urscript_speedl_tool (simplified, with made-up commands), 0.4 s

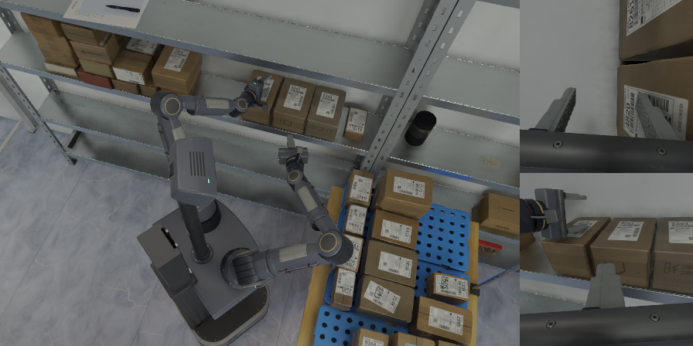R 153 1386 929, -8 19 98, 100 4 7, 0. L 64 1395 1223, 56 24 79, -14 97 -20, 70. Base. Camera 2583, 2 87 49, 100 -2 0

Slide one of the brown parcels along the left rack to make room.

right: speedl(in_tool([0.000, 0.000, -0.001, 0.00, 0.00, 0.00]), a=5)
right: rq_move(254)
left: speedl(in_tool([-0.001, 0.012, 0.002, 0.00, 0.00, 0.00]), a=5)
left: rq_move(94)
set_base([0.000, 0.000, 0.000])
